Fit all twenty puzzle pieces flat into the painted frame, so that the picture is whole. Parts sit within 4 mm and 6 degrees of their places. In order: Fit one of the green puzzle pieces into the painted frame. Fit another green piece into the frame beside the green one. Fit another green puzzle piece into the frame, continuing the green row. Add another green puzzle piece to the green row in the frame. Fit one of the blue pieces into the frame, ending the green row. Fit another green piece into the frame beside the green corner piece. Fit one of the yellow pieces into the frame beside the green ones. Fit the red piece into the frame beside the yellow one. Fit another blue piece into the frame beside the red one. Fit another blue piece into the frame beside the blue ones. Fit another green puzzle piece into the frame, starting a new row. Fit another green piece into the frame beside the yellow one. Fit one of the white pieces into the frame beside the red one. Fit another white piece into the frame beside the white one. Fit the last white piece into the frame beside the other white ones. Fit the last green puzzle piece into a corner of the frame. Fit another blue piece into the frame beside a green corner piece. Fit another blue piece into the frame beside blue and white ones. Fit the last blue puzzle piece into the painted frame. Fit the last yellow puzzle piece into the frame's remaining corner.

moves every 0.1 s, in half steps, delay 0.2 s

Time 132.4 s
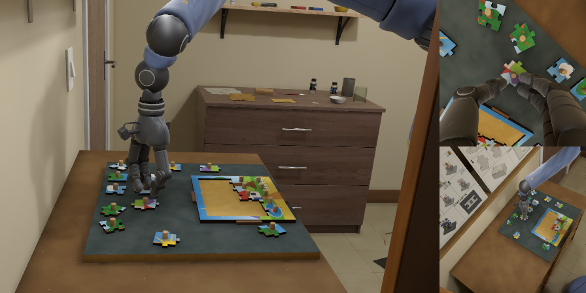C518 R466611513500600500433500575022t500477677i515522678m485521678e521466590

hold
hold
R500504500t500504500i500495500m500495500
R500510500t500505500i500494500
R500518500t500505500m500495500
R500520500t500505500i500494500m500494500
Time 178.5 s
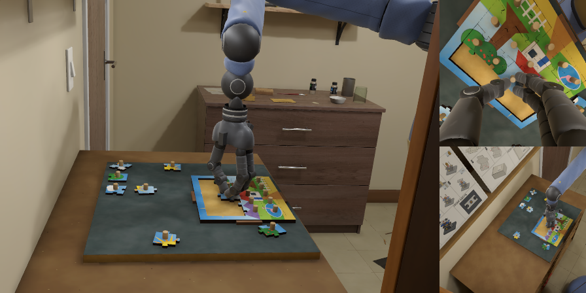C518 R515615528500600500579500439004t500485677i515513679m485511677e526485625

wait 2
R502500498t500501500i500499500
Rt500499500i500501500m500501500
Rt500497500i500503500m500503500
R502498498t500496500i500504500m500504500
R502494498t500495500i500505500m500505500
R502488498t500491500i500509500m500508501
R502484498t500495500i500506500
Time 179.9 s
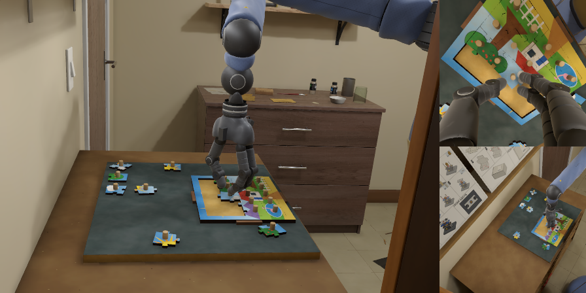C518 R514611529500600500578500438022t500476677i515522679m485521678e527484627

R413490552500560500500i500499499e515508534
R395494562500572502500e513520532
R389496566502576502500e511522530
R389498568500578500500e506520518
R389496568500578502500
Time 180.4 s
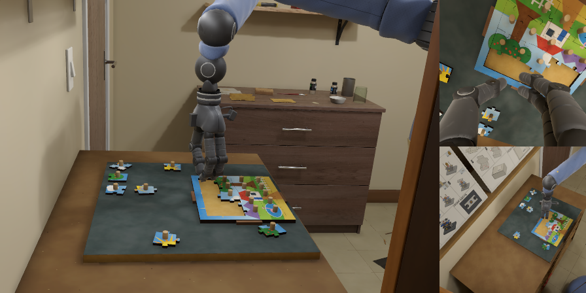C518 R495608539500600500544500410022t500476677i515521678m485522678e530483634

R391494566502578502500e498510500
R391496566502578502500e494494486
R391496566502578502500e490498480
R393496566502576502500e488518482
R397498564500574504500e484530480
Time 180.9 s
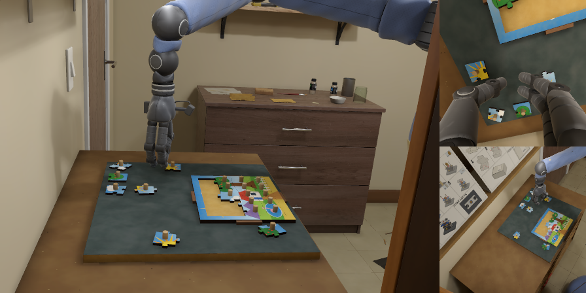C518 R466608558501600500474500403022t500476677i515521678m485522678e531485635

R407500558500568504500
R431504543502552502500
R454508525502534502500
R478508510502518502500
R494506502
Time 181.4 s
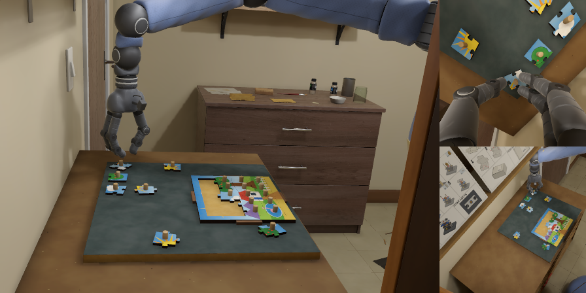C518 R440609574501600500422500437022t500476677i515521678m485522678e527491630

hold
R502498498500500502500
R502498498
hold
hold
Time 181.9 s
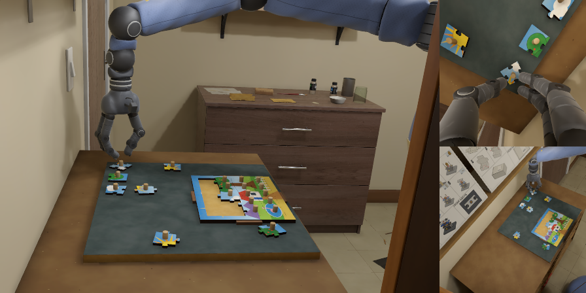C518 R437611576500600500417500444022t500476677i515521678m485522678e526493629

hold
R504502498t500506500i500496500m500495500
R504510500
R502520500t500506500i500496500m500495500
R502522500t500506500i500496500m500495500
R502518498t500506500i500496500m500495500
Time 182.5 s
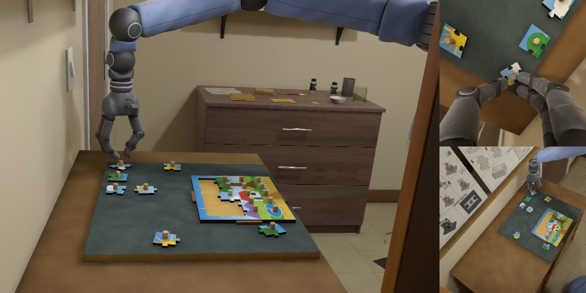C518 R437612576500600500417500444015t500481677i515519678m485518678e526494629

R502508498t500506500i500496500m500495500
R502502498t500503500i500495500m500494500
Rt500500499i500501500m500494500
Rt500503499i500499500m500499500
Ri500499499
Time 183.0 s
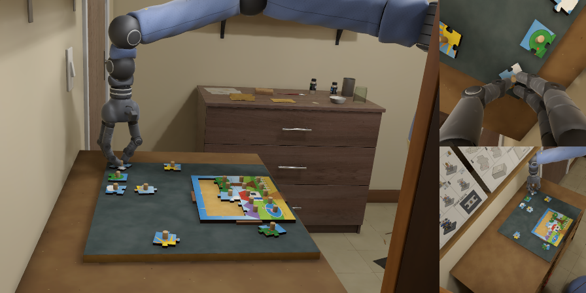C518 R437616576500600500417500444003t500487677i515515678m485511678e526496629

Ri500498499
R502496498
R502490498
R502482498
R506468496500498500500e500486496
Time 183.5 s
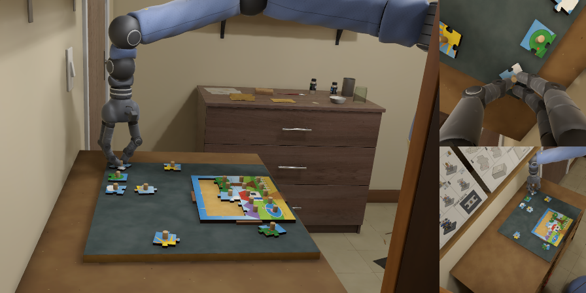C518 R437616576500600500417500444002t500488677i515516678m485510678e526496629

R514460490500492500500e502478498
R534458473502476500500e506474504
R555464457502458500500e508472508
R579476439500440500500e508472508
R595488426500428498500e508474506
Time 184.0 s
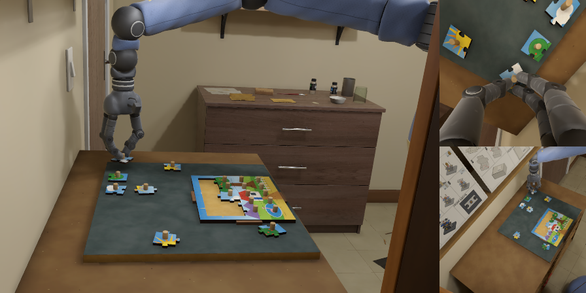C518 R440609573500600500422500437002t500488677i515516679m485510678e527491630

R604496418500422498500e504480500
R606498414500418498500e502480496
R608500414500418498500e498482488
R608498414500418498500e494482478
R608498414500418498500e492482474
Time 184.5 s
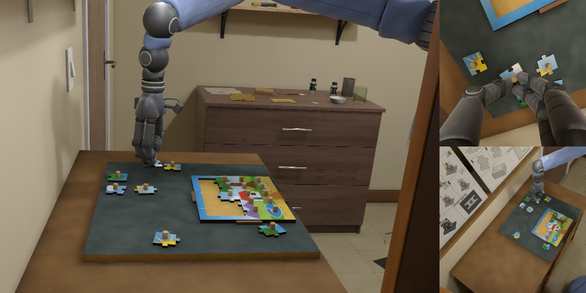C518 R464607555499600500476500403002t500488677i515516679m485510678e530483632

R610498414500418498500e489482468
R610500414500418498500e485484458
R610500416500420498500e483486450
R607504420500424498500e483488452
R599508426500430498500
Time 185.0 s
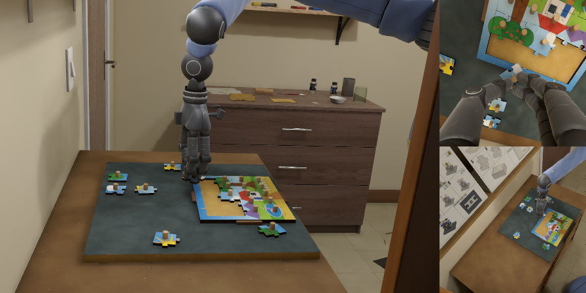C518 R492607533499600501549501413002t500489677i515516679m485510678e528476624

R577514443500446498500
R551518463500464498500
R526520482498482498500
R510516492498494498500
R504510498
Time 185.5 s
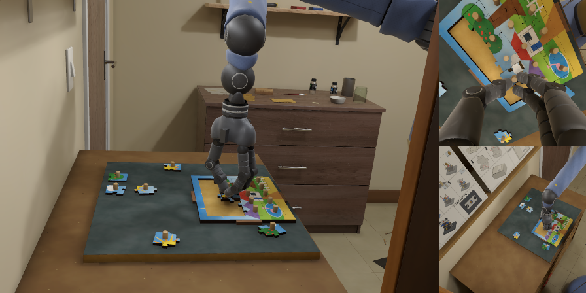C518 R515610517499600501588501452002t500489677i515516679m485510678e523475611

R502504498500500500500
hold
hold
hold
hold
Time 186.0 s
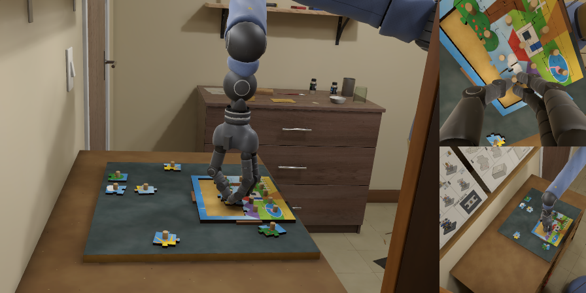C518 R516613516500600500589500455002t500489677i515516679m485510678e523477611

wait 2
R500498500500502500500
R500498500500504500500
hold
R502498498
R502500498
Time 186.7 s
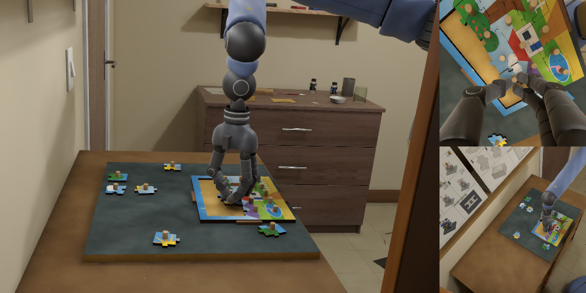C518 R515613516500600500588500453002t500489677i515516679m485510678e523477611

R502504498
R502506498
R502506498
R502506498
hold
R502500498
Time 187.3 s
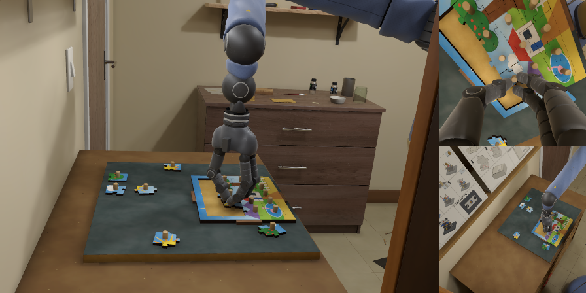C518 R515615516500600500588500453002t500489677i515516679m485510678e522478611

R502500498
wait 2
Rt500501500i500499500
R502502498t500499500i500499500
Rt500498500i500502500m500502500
Rt500497500i500503500m500503500
R502498500t500495500i500505500m500505500e502494500
R502494500t500489500i500509500m500510500e502494502
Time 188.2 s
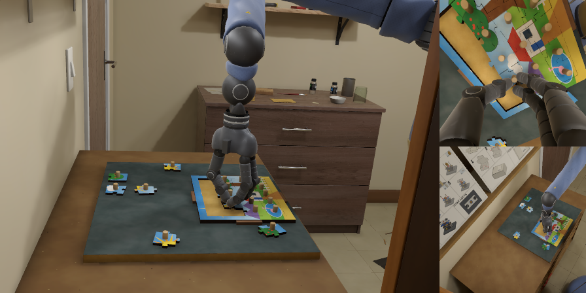C518 R515615516500600500588500453002t500488677i515516678m485511678e522479611

R504490498t500488500i500509500m500510500
R504486498t500493500i500503500m500507500
R502478500t500498500i500498500m500503500
R496472500
R478472504
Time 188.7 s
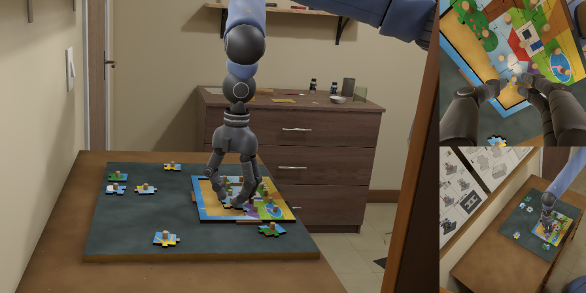C518 R515614516500600500588500453024t500476676i515525678m485521678e522477611

R454476511
R418482522500502500500e506494514
R389490530500504502500e504498510
R369494536500504502500e500506504
R361498541e496512496
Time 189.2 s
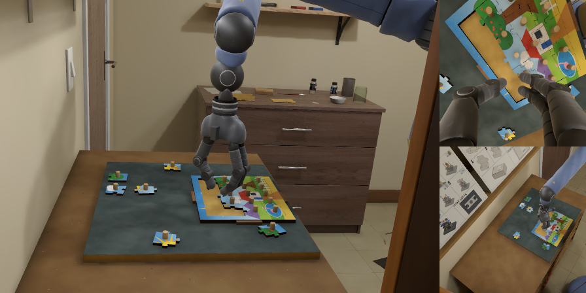C518 R505608519500600500588500453023t500477677i515522678m485522678e524474613

R363498539500504502500e492514486
R375502534e490514480
R404504526
R438506517
R470508509
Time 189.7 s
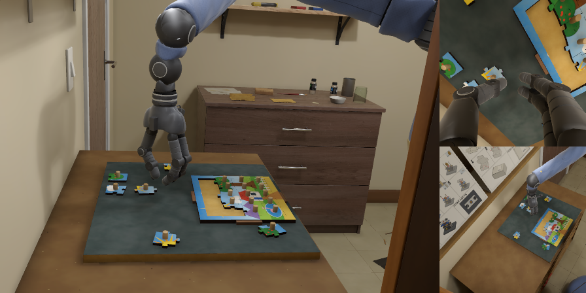C518 R469609529501600500587499450023t500477677i515522678m485522678e523476611

R490506502500502502500
R500504498
hold
hold
hold
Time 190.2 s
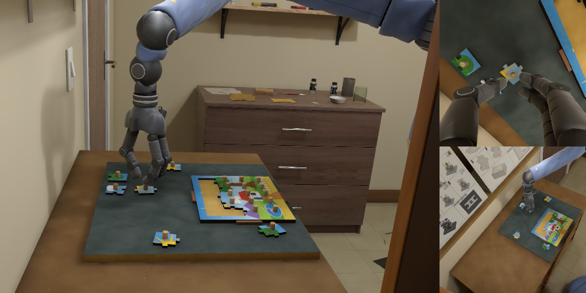C518 R460611532500600500586500449023t500477677i515522678m485522678e522478609

hold
R502504498t500505500i500495500m500495500
R502512498
R502518498t500505500i500495500m500495500
R502520498t500505500i500495500m500495500
R502516498t500505500i500495500m500495500
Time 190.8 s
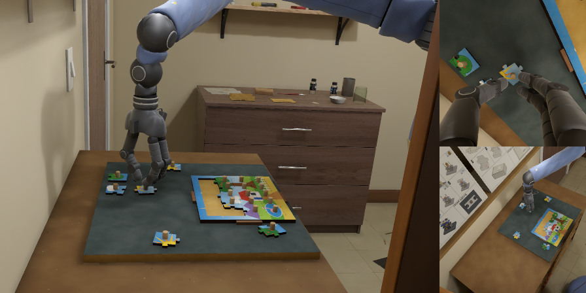C518 R460612532500600500586500449016t500480677i515519678m485519678e522479609

R502510498t500505500i500495500m500495500
Rt500505500i500494500m500494500
Rt500499500i500500499m500494500
Rt500501499i500498499m500499499
Rt500502499
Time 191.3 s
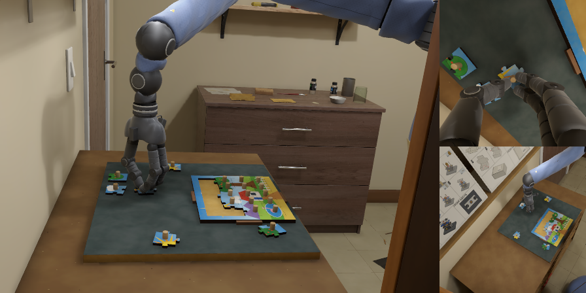C518 R460616532500600500586500449004t500486677i515513679m485512678e521482609

hold
hold
R504490498
R504482498
R508470496
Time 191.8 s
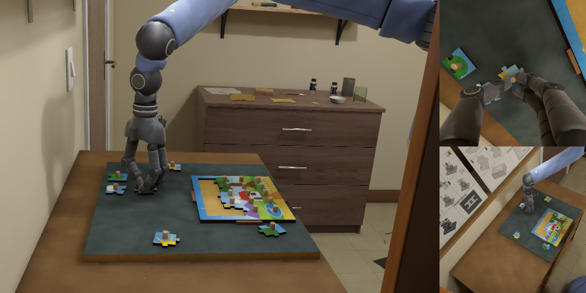C518 R460616532500600500586500449003t500486677i515514679m485510677e521482609

R516462492
R542460479502502500500e506476502
R571464467502504500500e506478502
R603476450500506500500e504488502
R623488440500506500500e502494500
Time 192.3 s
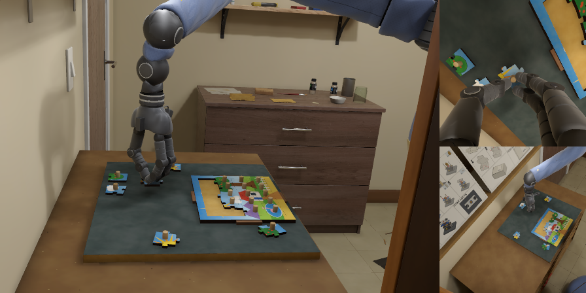C518 R466609529500600500586501448003t500486677i515514679m485511677e522477610

R635496435500506498500e496502488
R637500433500508498500e492508478
R631504438500508498500e489510472
R621508442500506498500e487512468
R593514454500504498500e487516470
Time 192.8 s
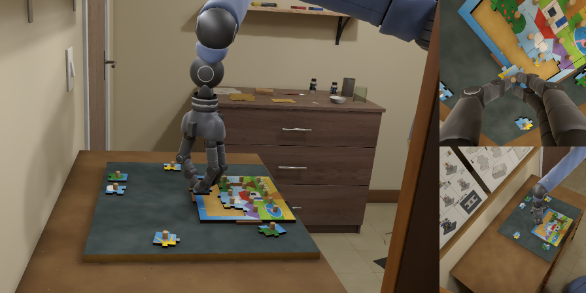C518 R499607513499600500582501443003t500486677i515514679m485511677e523474609

R563520469e490518478
R534520483
R514518494
R502510498500502498500
R500504498
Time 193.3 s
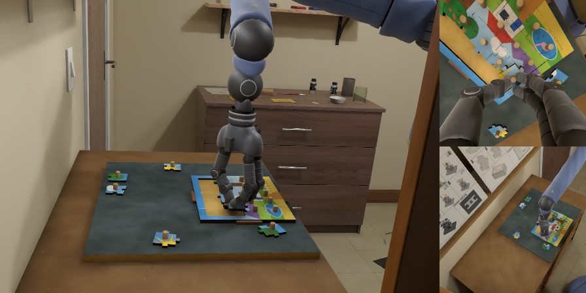C518 R517611505499600501581501441003t500486677i515514679m485511677e520477601

hold
hold
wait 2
R502498500
hold
hold
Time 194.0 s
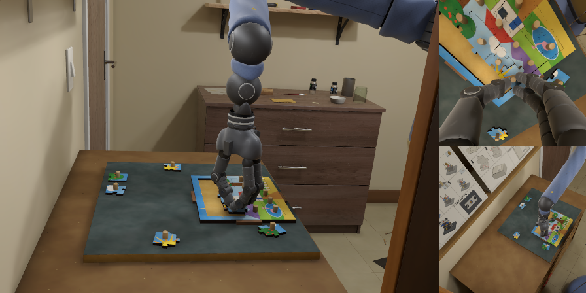C518 R517613505500600500580500441003t500486677i515514679m485511677e520478601

hold
R504498498500496500500
R504498496500494500500
R502498498500494500500
R502500498500496500500
hold
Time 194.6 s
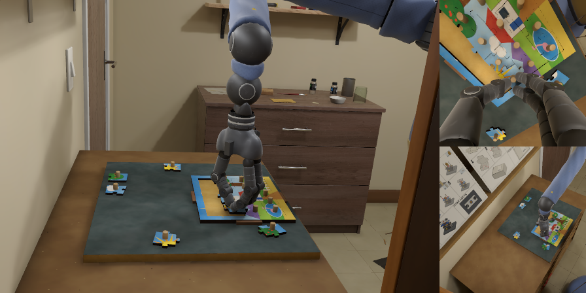C518 R517613505500600500582500443003t500486677i515514679m485511677e520478601

R502500498
R502502498
R502506498
R502508498
R504506498
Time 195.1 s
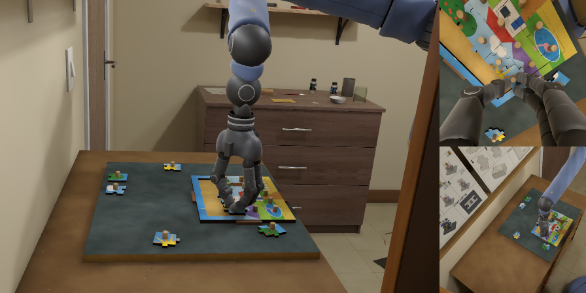C518 R517614505500600500583500444003t500486677i515514679m485511677e519479601

R504506498
hold
R504506498500502500500
hold
hold
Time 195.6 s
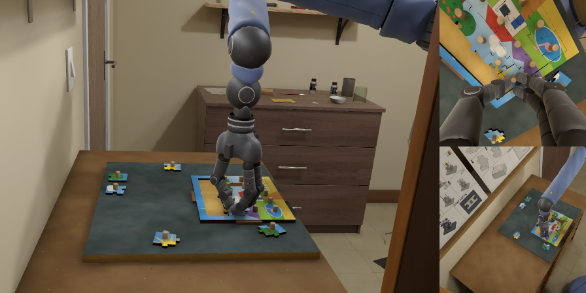C518 R517615505500600501583500444003t500487676i515514679m485511677e519480600

R504502500
R504496500
R504492498
R502490498
R502490498
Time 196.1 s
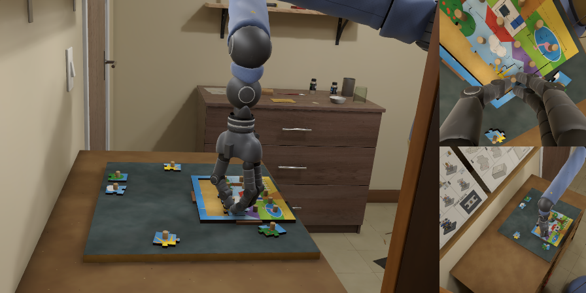C518 R517614505500600501582500443003t500486677i515514679m485511677e519480600

hold
hold
hold
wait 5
R502496502490496500500
R502496504480494500500
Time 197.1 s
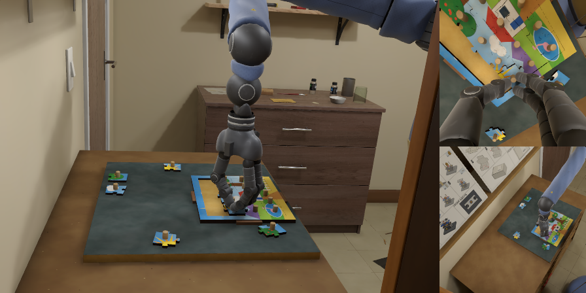C518 R517613505500600500582500443003t500486677i515514679m485511677e519479601

R502496506484496500500
R502500502
R502502496498500500500
R502506494
R502506498
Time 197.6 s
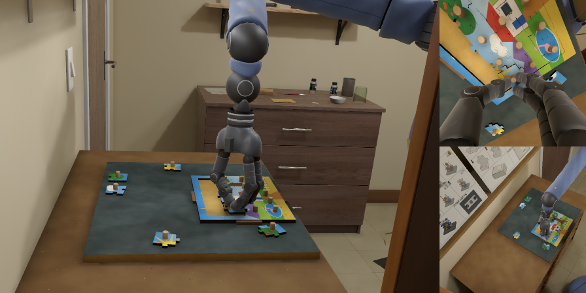C518 R517613506500600491584495446003t500486677i515514679m485511677e521482611

R502506498
R502504498
hold
hold
R504500498t500501500
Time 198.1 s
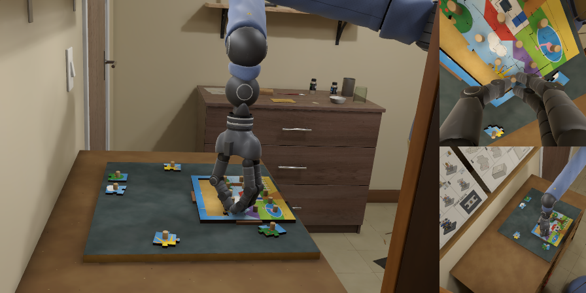C518 R517615505500600490584494446003t500486677i515514679m485511677e521484611

Ri500499500
R502502498t500499500i500501500m500501500
R502500498t500498500i500503500m500503500e500498500
R502498498t500496500i500504500m500504500
R502494498t500495500i500505500m500505500
R502490498t500490500i500506499m500508500
R502484500t500492500
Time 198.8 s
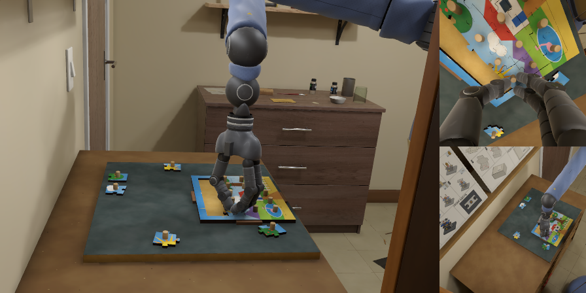C518 R517615505500600490584495446007t500485676i515516679m485513677e521483610

R502478500t500496500m500505501
R500474500500496502500i500501500
R486474506502484502500
R468476517502468500500e510472508
R447484529502448500500e512460502
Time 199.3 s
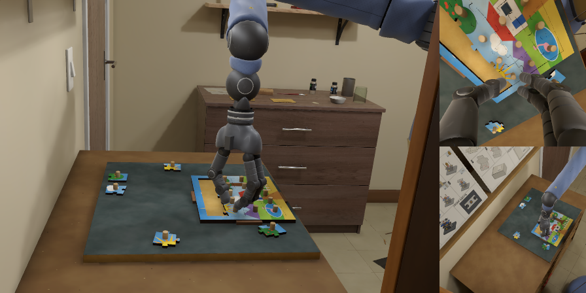C518 R517611506500600490584495446022t500476677i515522678m485521678e522480612

R431490539504432500500e510462502
R423494543504424502500e508470498
R423498545502422502500e506476496
R425496545502422504500
R425496547504420504500
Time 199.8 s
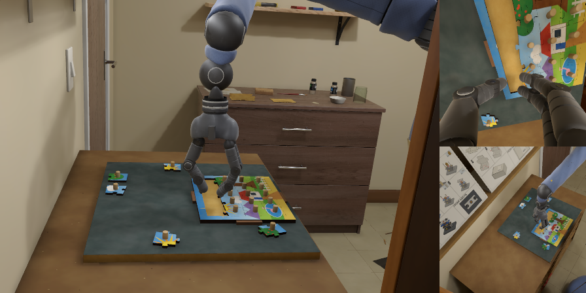C518 R502608514504600493600496493023t500476677i515522678m485521678e525471612

R423496549504418506500
R421496549502418506500e502476476
R421496551502418504500e502476476
R421494551502418504500e502478474
R419496554500418506500e500482476
